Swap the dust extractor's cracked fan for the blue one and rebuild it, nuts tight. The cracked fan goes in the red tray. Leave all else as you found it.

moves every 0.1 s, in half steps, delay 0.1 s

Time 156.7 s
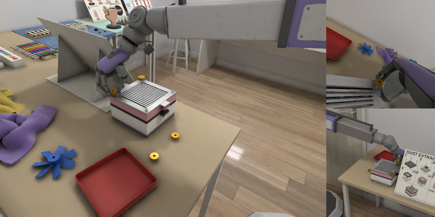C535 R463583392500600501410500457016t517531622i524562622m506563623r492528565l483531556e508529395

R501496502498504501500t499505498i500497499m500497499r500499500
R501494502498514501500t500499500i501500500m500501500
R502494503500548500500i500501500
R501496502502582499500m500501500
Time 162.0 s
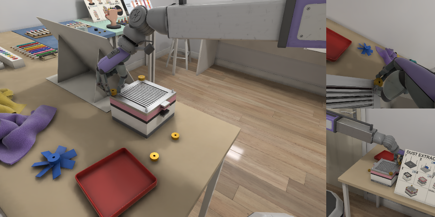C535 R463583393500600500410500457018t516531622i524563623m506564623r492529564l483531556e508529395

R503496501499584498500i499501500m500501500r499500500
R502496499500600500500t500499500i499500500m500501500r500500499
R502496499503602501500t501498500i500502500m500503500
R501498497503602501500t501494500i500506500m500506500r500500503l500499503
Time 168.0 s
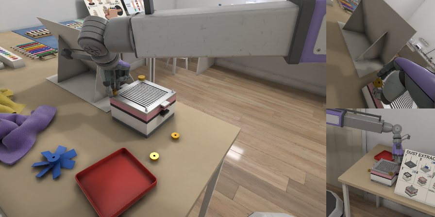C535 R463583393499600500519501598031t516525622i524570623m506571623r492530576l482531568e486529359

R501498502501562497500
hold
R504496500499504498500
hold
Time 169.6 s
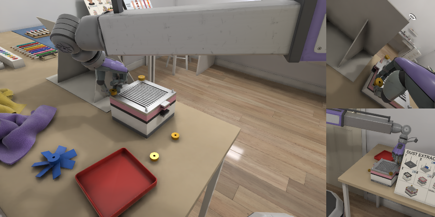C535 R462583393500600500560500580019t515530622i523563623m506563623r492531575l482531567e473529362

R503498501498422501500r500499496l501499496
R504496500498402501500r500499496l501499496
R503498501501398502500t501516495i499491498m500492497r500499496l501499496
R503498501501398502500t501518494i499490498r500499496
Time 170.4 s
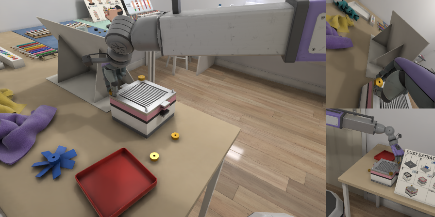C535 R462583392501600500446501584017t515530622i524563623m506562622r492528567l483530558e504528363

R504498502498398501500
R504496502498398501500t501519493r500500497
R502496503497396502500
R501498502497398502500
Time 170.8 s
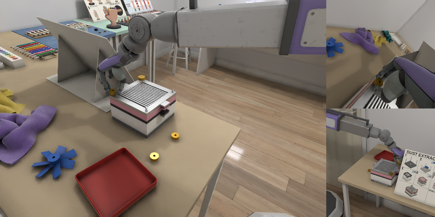C535 R463583393502600501403501524017t515531621i524563623m506563622r492528565l483531557e512528378

R501496502497404502500
R501492502497440502500
R501488502497476502500
R503482501
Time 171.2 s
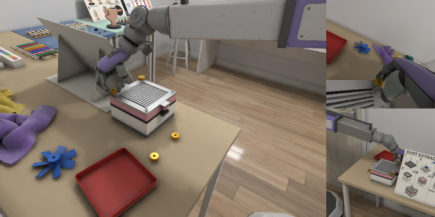C535 R462583393500600501407501463017t515531621i524563623m506563622r492528564l483531557e508528393

R503478501t500516495i499491498m500493497l501500500
R503478501t500513496i499493498m500494498
R503482501
hold
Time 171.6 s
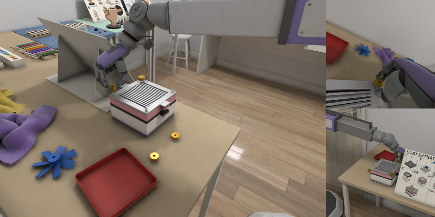C535 R463579393500600500408500461018t513530622i524563623m506563623r492528564l483531556e508525394

R502494499t502513496
hold
hold
R511492495500496500500
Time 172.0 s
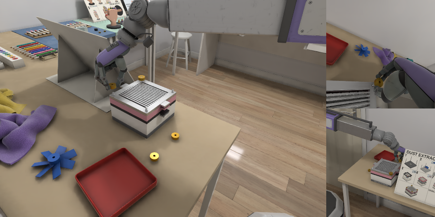C535 R462578393500600500408500461018t514530622i524563622m506563623r492528564l483531556e508524394

R526486489500490500500
R555484476500480500500
R582488462500470500500
R602492452500462500500t502515495m500492497
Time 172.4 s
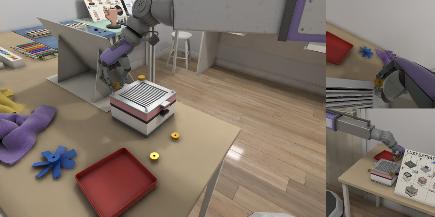C535 R470576389500600500412500452018t514530622i524563622m506563623r492528564l483531556e516522392

R614496444499456498500t503517494i499491498
R617500442499454498500t503519493i498490498m499490496r499501499
R619504441499454498500t503520493
R617518445499456498500
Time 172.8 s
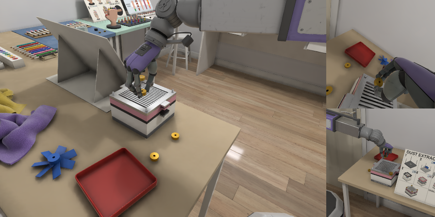C535 R490575379499600501428500430018t514530621i524563623m506563623r492528564l483531556e529522387

R610534449499458498500t503519493i498489497l500500501
R604552451498460497500
R599564451498460497500
R597572452499462498500
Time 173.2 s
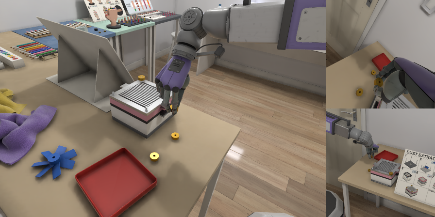C535 R513582368499600501453500412017t515531621i523563623m505563623r492529564l483531556e544527380

R594574454499464498500
R589574457499466498500
R576570463499470498500
R554560474499478498500
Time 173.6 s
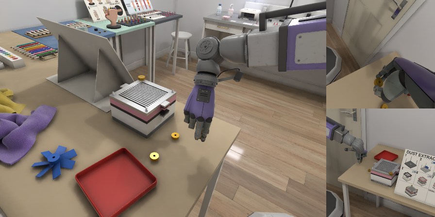C535 R533598358499600500477500403017t515531621i523563623m505563623r492529564l483531556e556540373

R531546486499486498500
R516530495
R504514500
R500504500t501516495i499490498m500492497
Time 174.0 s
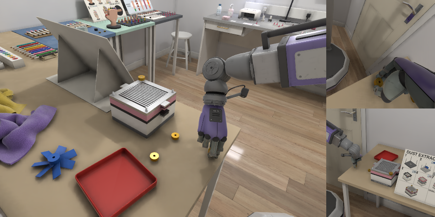C535 R541609354500600500489500401017t515531621i523563623m505563623r492529564l483531556e559548370

Rt500512496i499492498m500494498
hold
Rt501513496
Rt501510497i499495499m500495498r500500499
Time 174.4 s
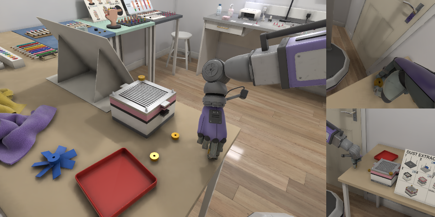C535 R541609354500600500489500401018t514530622i523563623m506563623r492529564l483531556e559549370

Rt501504499i500498499m500499499
Rt501500500i500501500m500501500r499500500
Rr499500500
Rt500500499i500501500m500501500r500500499
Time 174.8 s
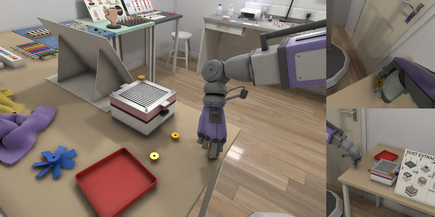C535 R541609354500600500489500401020t514529622i524563623m506564623r492529564l483531556e559549370

Rt500499500i500501500m500501500r500500499
Rt500497500i500503500m500503500
Rt500493500i500509500m500507500r500500503l500500504
Rt501493500i500509500m500508500r500501507l500500505
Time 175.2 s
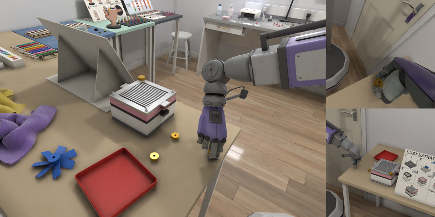C535 R541609354500600500489500401023t514527622i524565623m506565623r492529565l483531557e559549370

Rt501496500r500501505l500501510
Rm501503500l500501505
Rr500501503
Rr500501503l500501502
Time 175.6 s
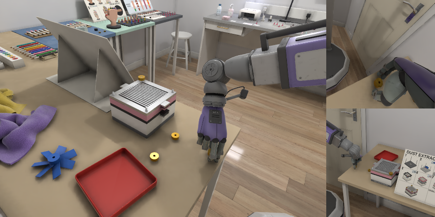C535 R541609354500600500489500401038t515521622i524574623m506573623r492530571l482531564e559549370

Rl500501503
R501498502r499501503
R499488503r499501503l500501502
R497476507l500501502
R485456521r500500502
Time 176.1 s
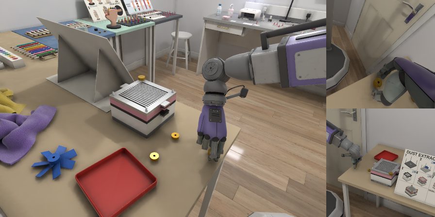C535 R540608354500600500489500401038t515521622i524574623m507574623r491531576l482533567e559548370

R469442538
R453434557r500500501
R441430569500502500500l501499503
R437430574500512500500
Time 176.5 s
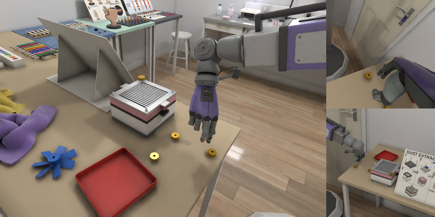C535 R531593365500600500488500401038t515521622i524574623m507574623r491531578l482533569e550536380

R441434572500526500500l500500501
R446438566501552502500l500500501
R452444560503576501500
R455454553501592502500
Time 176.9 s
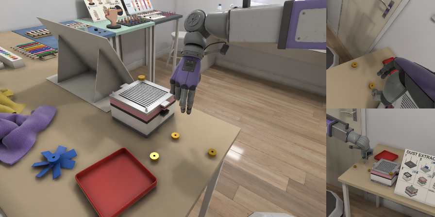C535 R520582378500600500462500408038t515521622i524574623m507574623r491532579l482532570e546528389

R457464552501600502500
R457476552501604502500
R458486554501606502500
R458490554501606502500
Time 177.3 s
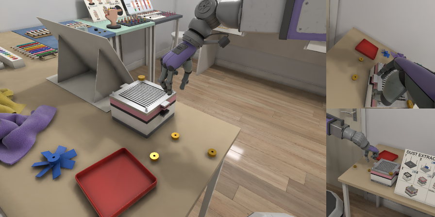C535 R511576389501600499410501456038t515521622i524574623m507574623r491532579l482532570e552522389

R457492552503604501500
R454492551504604502500
R455492553504602502500
R456492550504602502500
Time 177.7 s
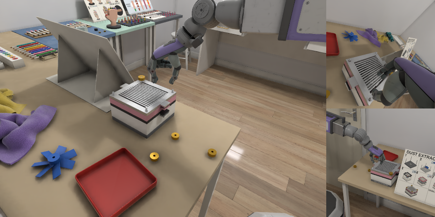C535 R502574400501600498404502529038t515521622i524574623m507574623r491532579l482532570e550520382

R456492550504604502500
R454492552504604500500
R453492554504604500500
R456494550504600500500
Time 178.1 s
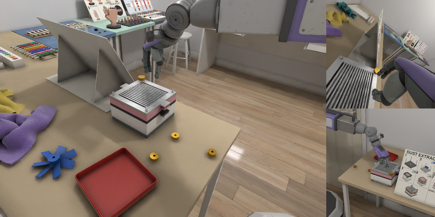C535 R492573411501600498450502587038t515521622i524574623m507574623r491532579l482532570e534519377

R461494547504594500500
R467500539504576500500
R477508528502552499500
R489510513502528499500
